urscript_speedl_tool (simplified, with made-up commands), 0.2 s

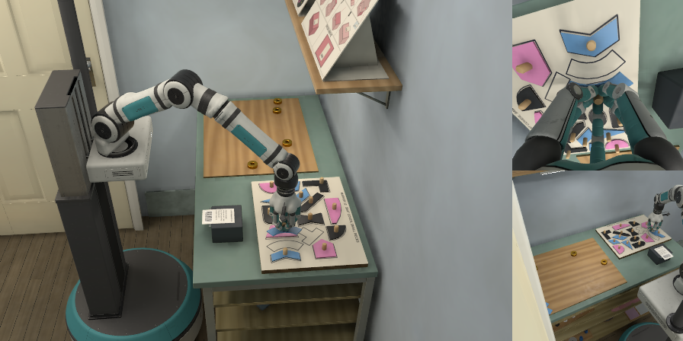R 88 1264 1364, 0 100 0, -48 0 88, 11, tips 0 -11 146, 12 -3 147, 8 12 146, -8 12 146, -12 -4 146. Base. Camera 1353, 0 60 80, 100 1 0

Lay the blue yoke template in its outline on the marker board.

speedl(in_tool([0.000, 0.000, 0.000, 0.00, 0.00, 0.00]), a=5)
rq_move(255)
set_thumb([0.000, 0.000, 0.000])
set_index([0.000, 0.000, 0.000])
set_middle([0.000, 0.000, 0.000])
set_ring([0.000, 0.000, 0.000])
set_little([0.000, 0.000, 0.000])
set_base([0.000, -0.127, 0.00])
